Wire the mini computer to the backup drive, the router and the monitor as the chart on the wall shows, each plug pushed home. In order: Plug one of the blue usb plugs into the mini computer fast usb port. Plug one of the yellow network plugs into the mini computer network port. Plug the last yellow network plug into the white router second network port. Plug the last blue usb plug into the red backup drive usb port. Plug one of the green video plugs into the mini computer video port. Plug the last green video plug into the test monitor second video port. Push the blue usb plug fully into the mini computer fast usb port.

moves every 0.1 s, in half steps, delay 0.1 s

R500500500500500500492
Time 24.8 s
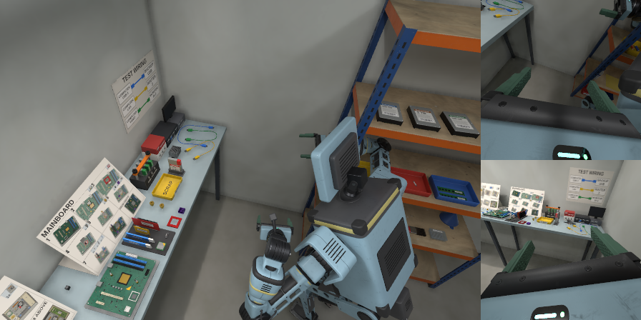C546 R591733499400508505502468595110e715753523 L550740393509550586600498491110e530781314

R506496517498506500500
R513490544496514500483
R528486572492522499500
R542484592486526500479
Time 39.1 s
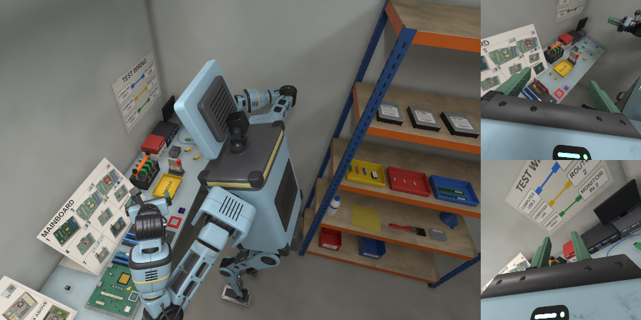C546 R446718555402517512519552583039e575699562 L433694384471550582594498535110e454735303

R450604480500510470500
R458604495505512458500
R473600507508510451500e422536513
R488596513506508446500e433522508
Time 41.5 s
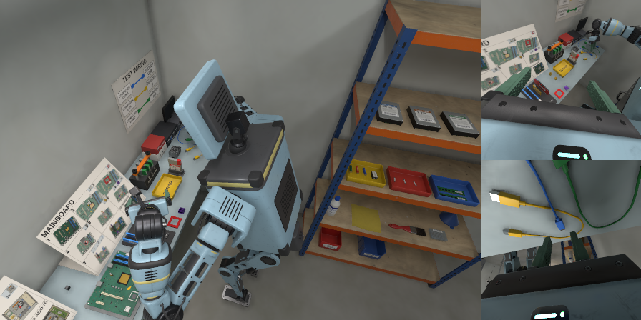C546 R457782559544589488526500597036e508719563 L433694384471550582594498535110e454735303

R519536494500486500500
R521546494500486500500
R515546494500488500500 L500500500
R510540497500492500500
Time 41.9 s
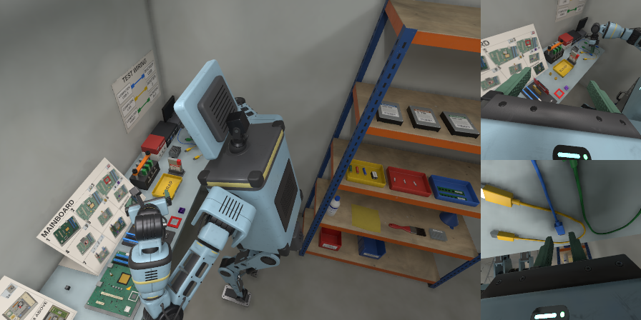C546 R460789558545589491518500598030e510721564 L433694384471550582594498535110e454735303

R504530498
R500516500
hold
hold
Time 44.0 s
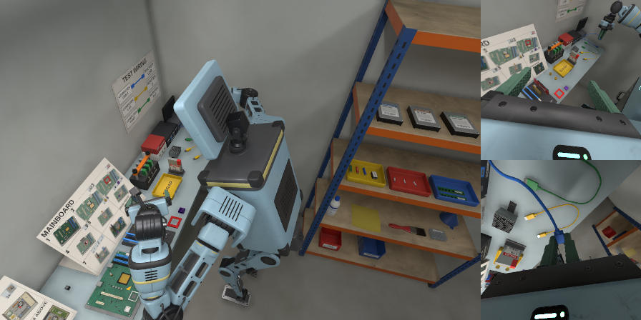C546 R455753565513597480584500555015e525709569 L433694384471550582594498535110e454735303

R498418520494572497500
R500418520492572497500
R500418518492570499500
R500416516492570501500
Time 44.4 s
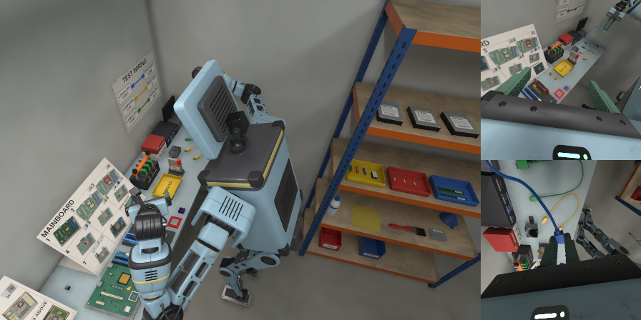C546 R455735570501596473600500503015e527703570 L433695384471550582594498535110e454735303

R500416516490572501500
R498416518490572501500
R497416522488570503500e512472499
R496414530485566508500
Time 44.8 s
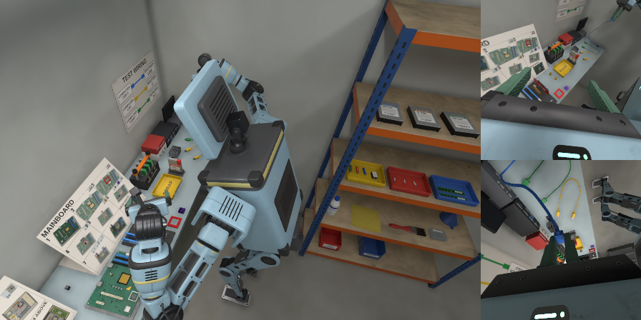C546 R454716574484595471588500452015e530699570 L433694384471550582594498535110e454735303

R497410540482566516500
R495408544481566522500
R492408547481564524500
R492408547485564526500
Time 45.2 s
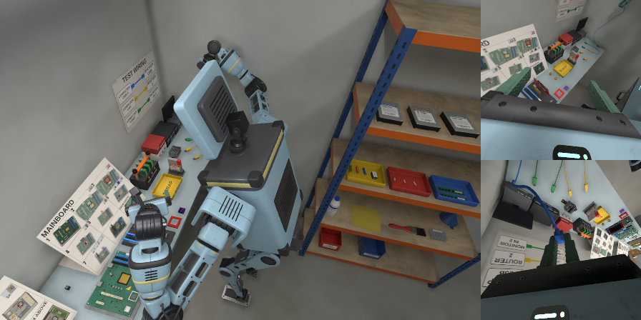C546 R453697582459587474554500416015e533694569 L433694384471550582594498535110e454735303

R490410547489564527500
R490408547493562527500e521478496
R491406543495558528500e515478496
R494404530497542522500
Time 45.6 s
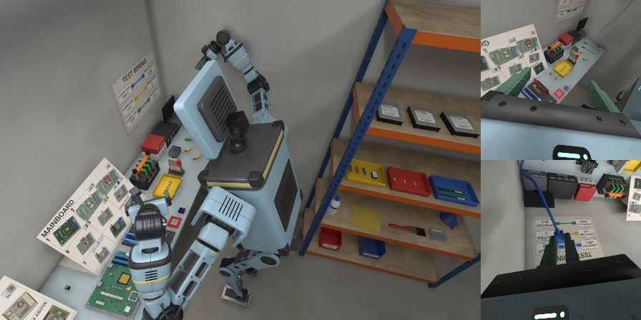C546 R451677592434575494509500400015e536690569 L433694384471550582594498535110e454735303

R493410509501524512500
R490432479501508506500
R488460446
R486482414500494500500
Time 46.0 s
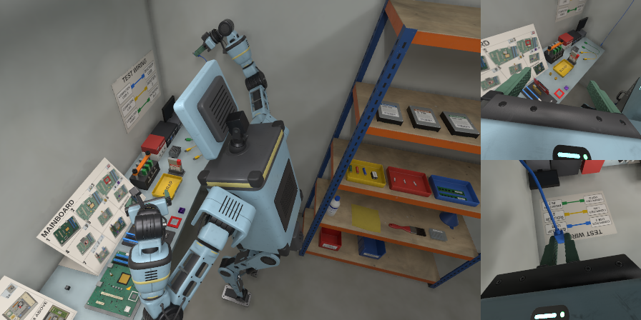C546 R449660592427568504494500400015e533683567 L432695384471550582594498535110e454735303

R481494389500492498500e500502500
R477500370500492498500e496500500
R475500358498492500500e490492497
R473502352498492500500e479486493
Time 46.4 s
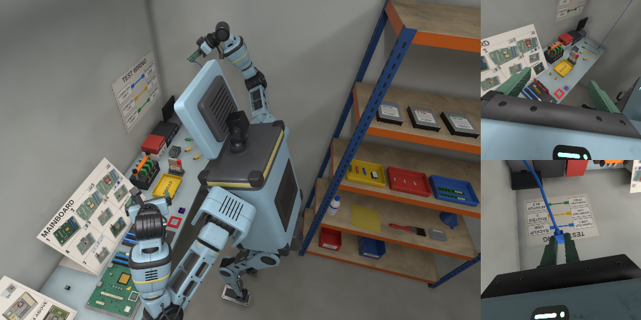C546 R445659567427568502498500400015e532683567 L433694384471550582594498535110e454735303

R475502350498492498500e463482490
R475500354498492498500e457474485
R476500360500492498500
R479500373500492500500
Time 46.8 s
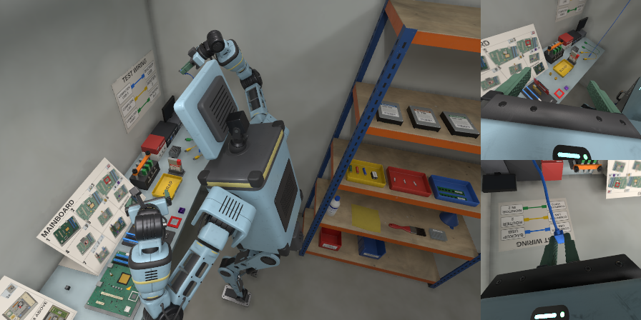C546 R440659536427569498502500400015e526679565 L433694384471550582594498535110e454735303

R481502385500494500500
R483500401498494500500
R486502416498492500500e467474476
R488516432500492500500
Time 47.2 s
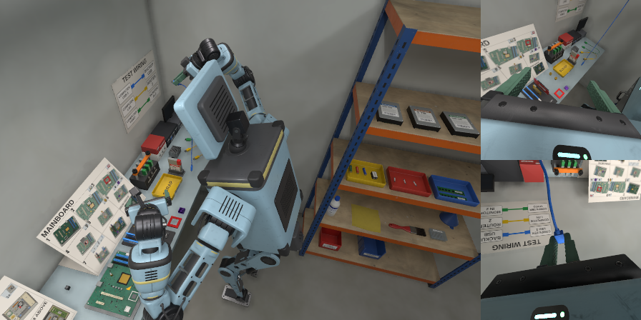C546 R436659512427568495507500400015e515673560 L433695384471550582594498535110e454735303

R492536449500494500500
R499564472500496500500
R503586492500496500500
R507578507
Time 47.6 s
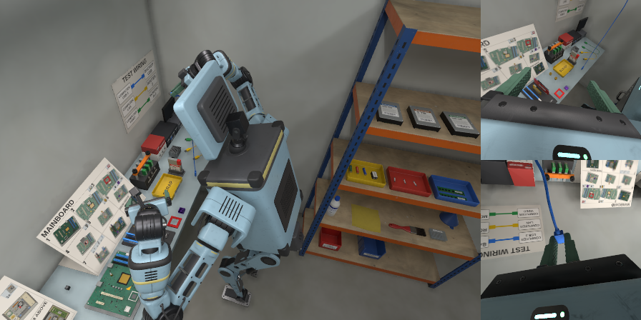C546 R435669503427568492511500401015e512673559 L433695384471550582594498535110e454735302

R509554511
R507526507
hold
hold
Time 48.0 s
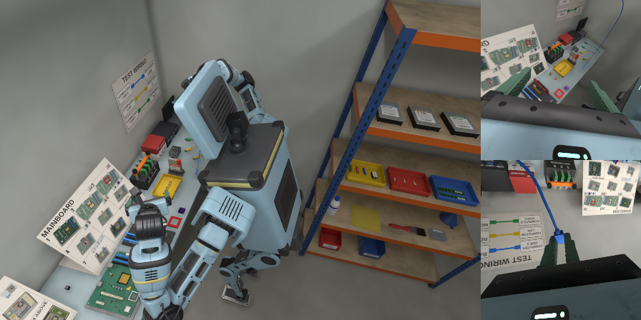C546 R436679504427568491512500401015e515681563 L433694384471550582594498535110e454735303

hold
hold
hold
hold
R497518510500500496500
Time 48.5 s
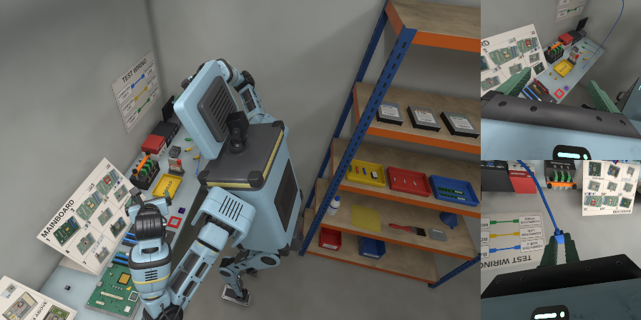C546 R436679504427568491512500401015e515681563 L433694384471550582594498535110e454735303

R495540522501498492500
R501568538502496486500e528530517
R508590549502496482500
R509602557502500480500
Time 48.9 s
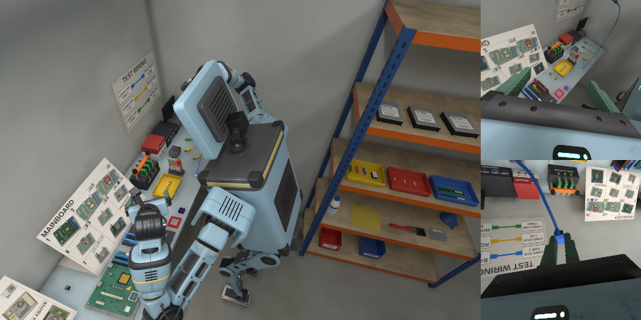C546 R436687509432573491513500401015e518685565 L433694384471550582594498535110e454735303

R505606561502502482500
R498602564502506484500
R492598570502510486500
R487596573501512488500e527530507
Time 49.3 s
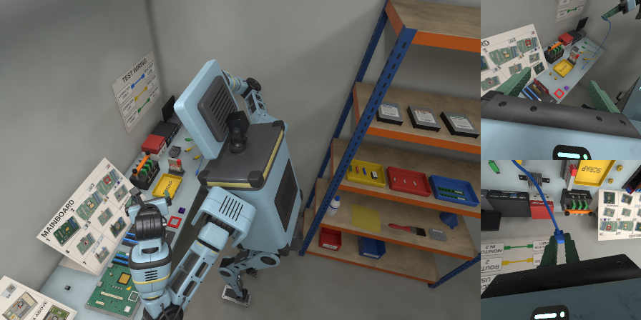C546 R437709522442581492512499401015e526695569 L433695384471550582594498535110e454735303

R485596573501512490500e524524505
R485594573501514490500
R485596573501514490500
R484596571501514490500
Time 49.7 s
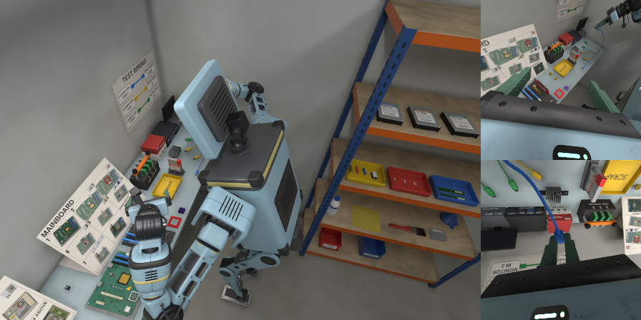C546 R434730537449586498503499400015e531701570 L433695384471550582594498535110e454735303

R480596568501514490500
R471598559501514494500
R464602552500514498500
R458606547500516500500e466528494
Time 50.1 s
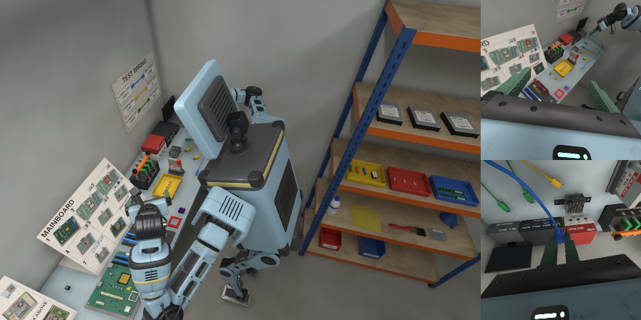C546 R430752552455589503493500400015e529708570 L433694384471550582594498535110e454735303

R455604543500516500500
R453600539500516500500
R458596535500514502500
R469580527502510502500
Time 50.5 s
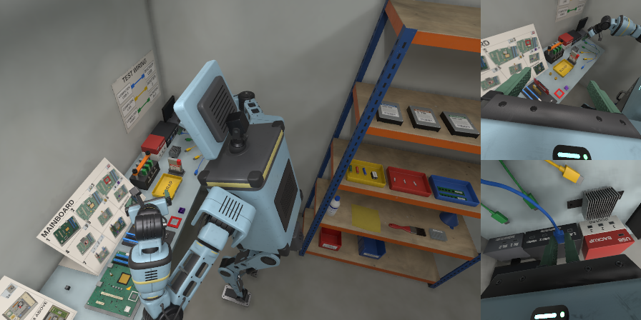C546 R421774561456590507482499402015e521715568 L433694384471550582594498535110e454735303

R478560516
R487536505500502500500
R494520501500502500500
R498508500
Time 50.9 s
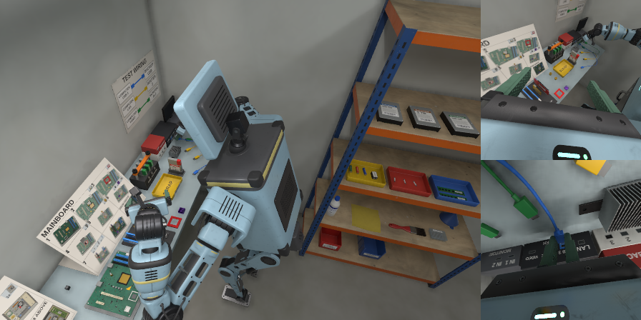C546 R416789565456590510478500403015e515721565 L433694384471550582594498535110e454735303

hold
hold
hold
hold
R492500501502500502500
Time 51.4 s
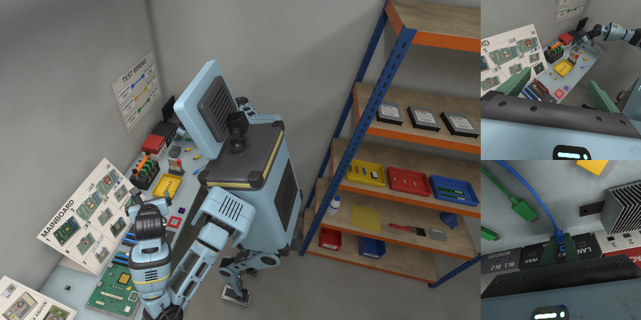C546 R416790565456589510477500403015e515721565 L433694384471550582594498535110e454735303

R484500500504500504500
R480502500504500504500e487498494
R481500504504500504500e484494496
R481498506e485498494
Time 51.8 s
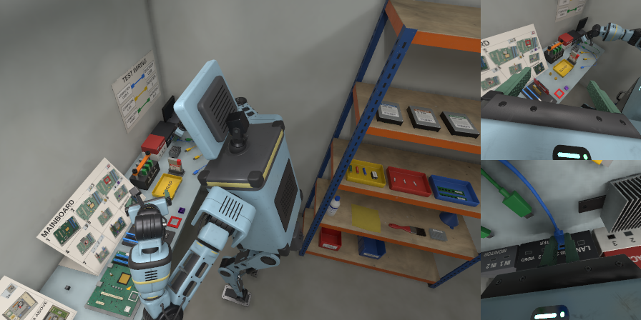C546 R412790565454588512477501403015e513722564 L433694384471550582594498535110e454735303

R481502504
R479498504
R477500503
R482502502
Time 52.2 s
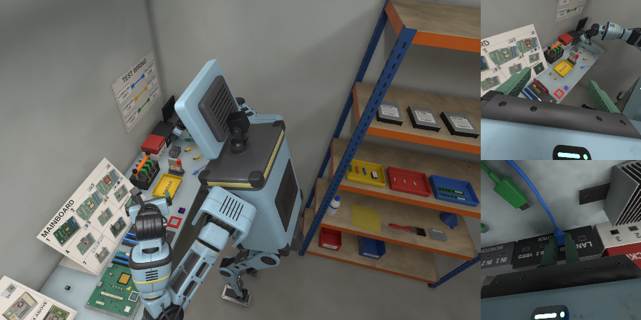C546 R410790566454588513477502403015e510721563 L433694384471550582594498535110e454735303

hold
R498502498
R504502496
hold
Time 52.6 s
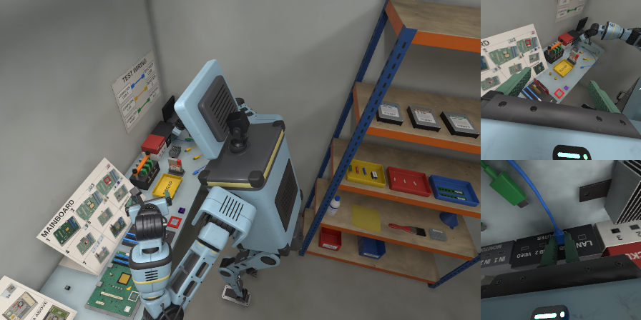C546 R408790566453588513477502403015e509722563 L433694384471550582594498535110e454735303

R505502495
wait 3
R507502495
hold
hold
R504502496
R502502496498500498515
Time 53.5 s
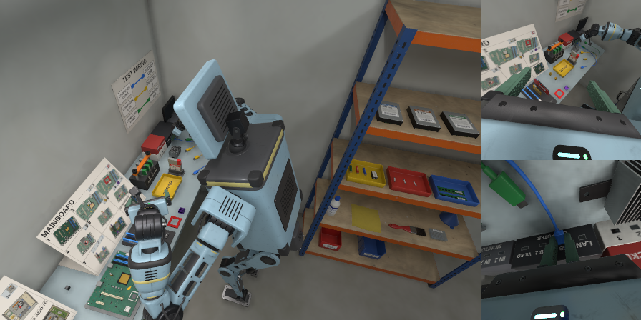C546 R408790566452587513477502403015e510722563 L432695384471550582594498535110e454735303

R502502496498500498514
hold
R500500500
R502496500
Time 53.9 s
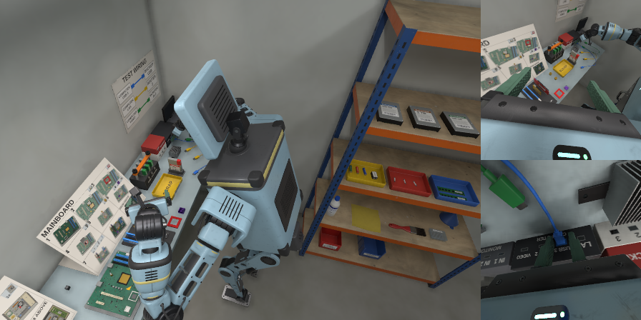C546 R409790566453587512477501403029e510722563 L433694384471550582594498535110e454735303

R510476497500498500500
R521456492500494500500
R535460480500476502500
R548478469500456504503
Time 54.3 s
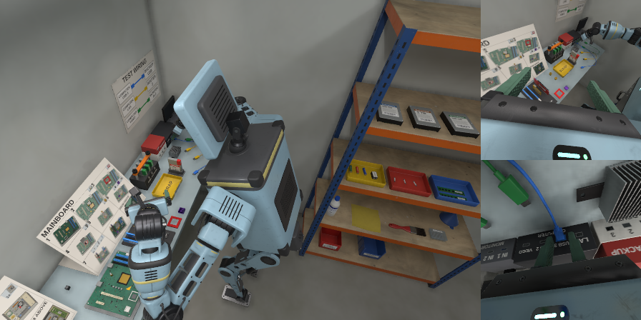C546 R411785565453587512479501402029e512720565 L432694384471550582594498535110e454735303

R553496464500446504500
R551502462498444504503
R551506462498444504500
R553506464498446504500e541492509
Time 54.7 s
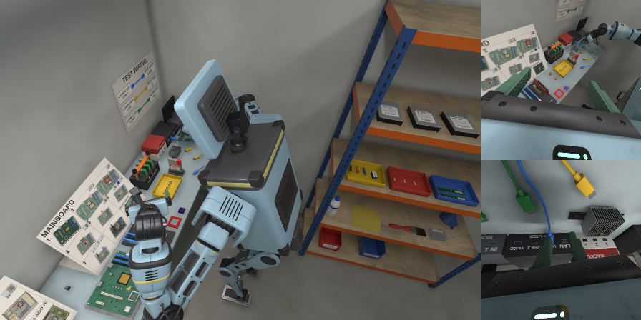C546 R422782558450586493515500401033e525718568 L433694384471550582594498535110e454735303

R553506464500446504500
R550504466500448504500
R542504471498456502500
R531504479498466502503
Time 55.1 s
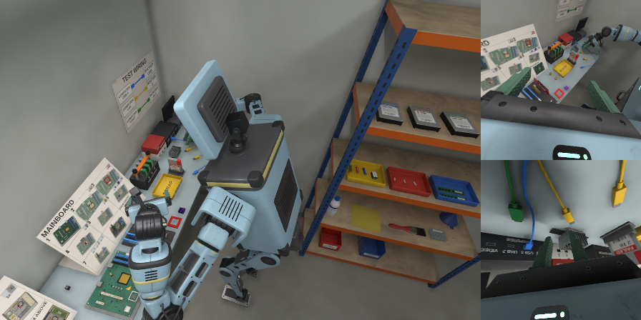C546 R433783550455585472552500415033e533717570 L433694384471550582594498535110e454735303

R517502490500480500500
R506500497500494500500
hold
hold
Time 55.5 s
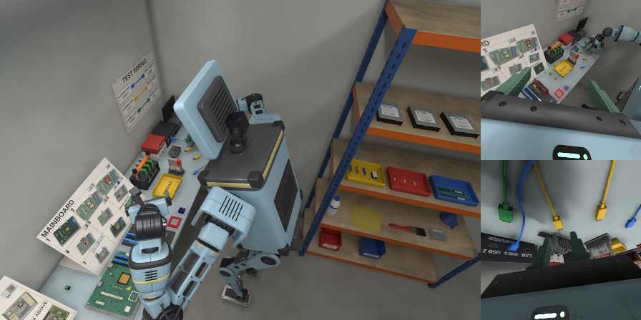C546 R437784547459584464566500425036e535718570 L433694384471550582594498535110e454735303

R498518498500496500500
R497534494500490500500
R497540494
R496538498502494500500
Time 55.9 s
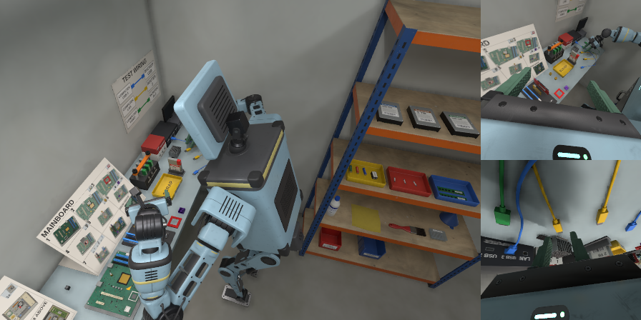C546 R437787546461584463568499427036e533719569 L433694384471550582594498535110e454735303

R498534498
R498526498
R500514500
R500504500
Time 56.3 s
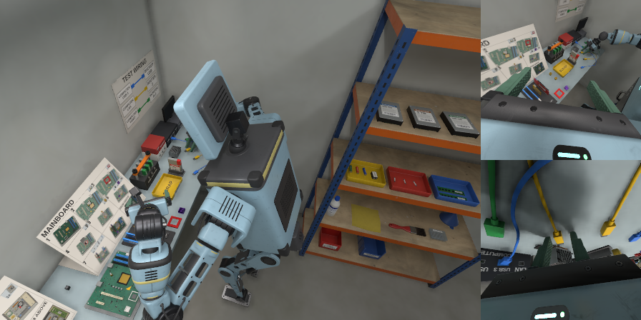C546 R437795545462584462570500429036e531722568 L433694384471550582594498535110e454735303

hold
R500502500500500500464
hold
hold
hold
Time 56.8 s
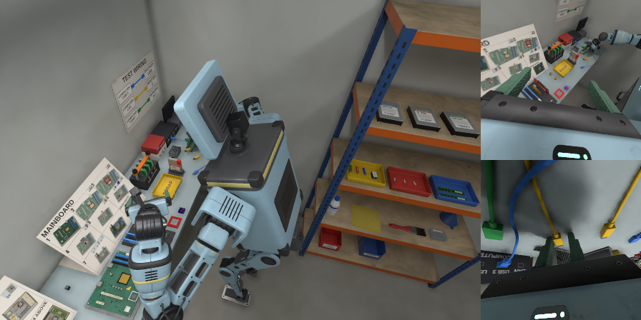C546 R437795545462584462570499429020e531723568 L433694384471550582594498535110e454735303

R498502500
hold
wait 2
R498478500500502500500
R496456500500506500500
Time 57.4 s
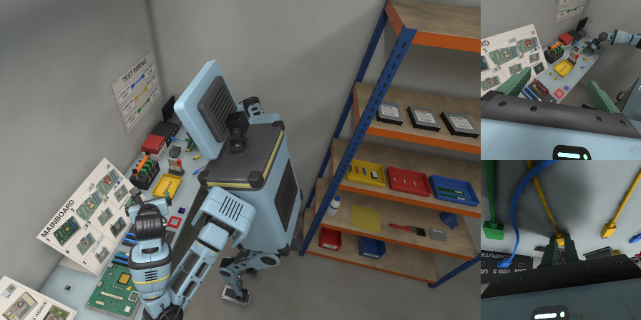C546 R437795545462584462570500429014e531723568 L433695384471550582594498535110e454735303

R485452504500520500500e505476505
R475464509498538500500e498476504
R468480512498548500500e494488501
R467496510498550500500
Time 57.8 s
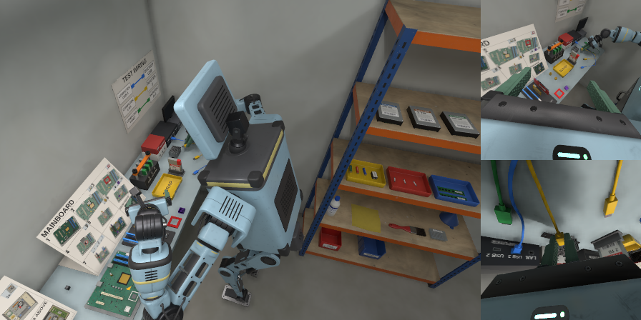C546 R433786547455584471554500416014e532718569 L433694384471550582594498535110e454735303

R467502510498550500500
R468500512500552500500
R470500513500552498500
R470502513498552498500
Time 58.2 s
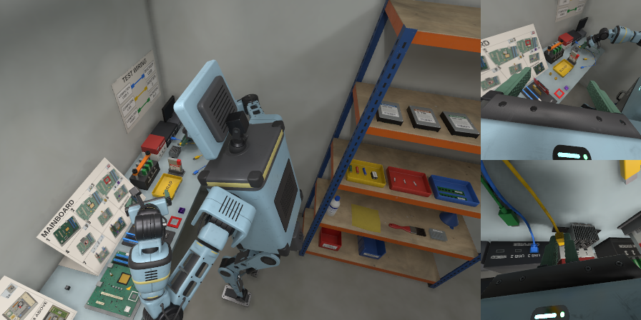C546 R426786550447584490519500402014e529718569 L433694384471550582594498535110e454735303

R470502513498550500500
R470504513500548500500
R473510511500534500500
R475518509500520500500
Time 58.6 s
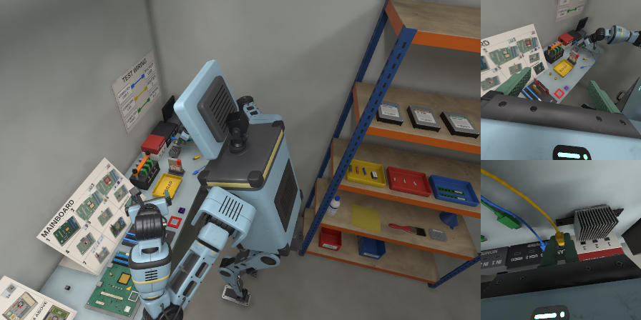C546 R419786552447584509483500401014e522721567 L433694384471550582594498535110e454735303

R479522506500510500500
R483518504
hold
hold
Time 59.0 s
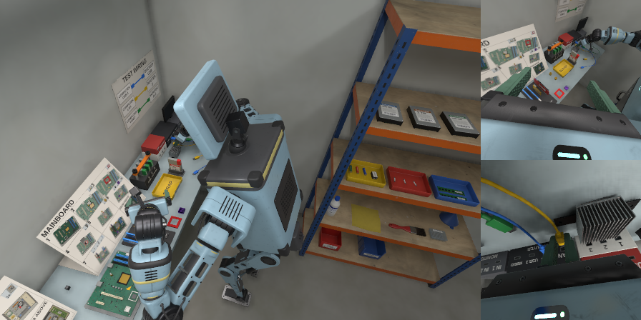C546 R415790554448584512477500403014e517724565 L433694384471550582594498535110e454735303

R500500500
R500502500
hold
hold
hold
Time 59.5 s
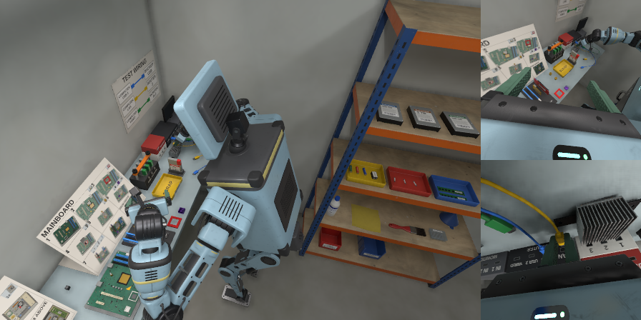C546 R415791554448584512477500403014e516724565 L433694384471550582594498535110e454735303

R494496503500500498500
R485494508500500496500
R479494508e479494493
R479498506e481492494
R481498506
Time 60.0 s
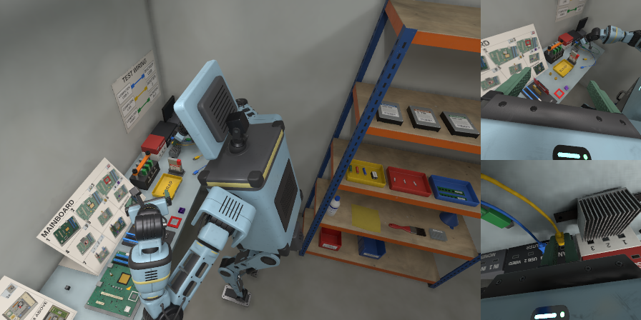C546 R412790555449585512477500403014e514723564 L433694384471550582594498535110e454735303

R481500504
R477500505
R475500505
hold
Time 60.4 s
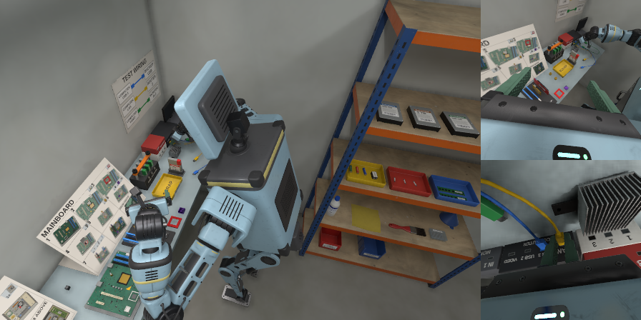C546 R409790556450586512477500403014e510723563 L433694384471550582594498535110e454735303

hold
R498502500
R506502497
hold
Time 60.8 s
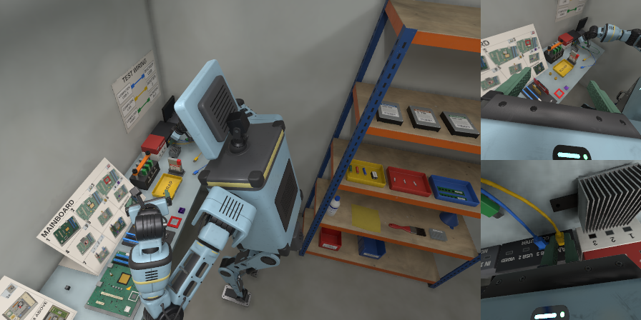C546 R407790556450586512477500403014e509723563 L433694384471550582594498535110e454735303

hold
hold
R504500496498500498506
R502500496498500498514
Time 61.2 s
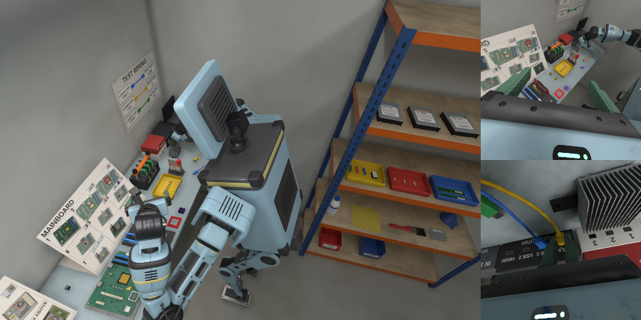C546 R407790556449585512477500403014e510723563 L432695384471550582594498535110e454735303

hold
R500500500
hold
R502496500500500500506
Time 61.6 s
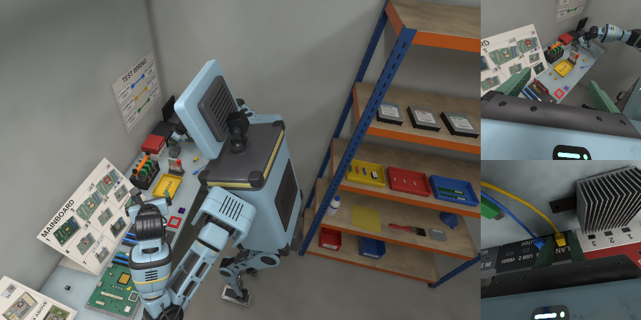C546 R408790556450586512477500403028e510723563 L433694384471550582594498535110e454735303

R508474499
R515452494500500500540
R521448472500500500540
R524458450500500500529
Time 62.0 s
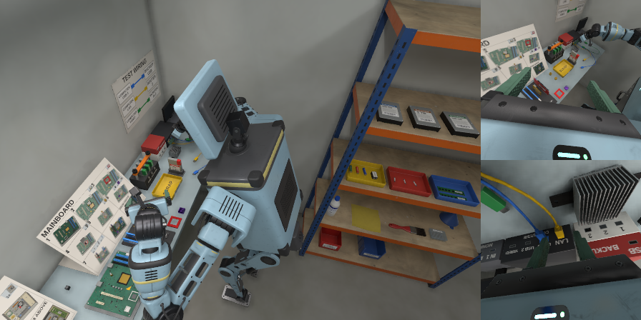C546 R410783555449585512477500403055e512721564 L433694384471550582594498535110e454735303

R522476436
R518494434
R513514441e492504497
R509524455
